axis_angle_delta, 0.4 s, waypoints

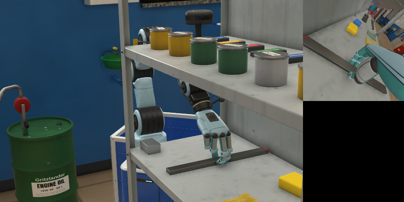R 716 439 18, 3 3 -100, 71 71 4, 24, tips 18 34 148, 28 76 149, 6 76 149, -12 51 67, -26 50 60. Camera 2087 747 625, -89 -35 -28, -36 93 -3

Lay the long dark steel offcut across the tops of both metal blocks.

position: 0.0 0.0 1.4; rotation: -0.35 -0.60 -0.72 0.1; gripper: 0.9; thumb: 0.5 4.1 -1.8; index: -0.2 -1.8 -0.7; middle: 0.0 -1.9 -0.9; ring: 0.0 0.0 0.0; little: 0.0 0.0 0.0
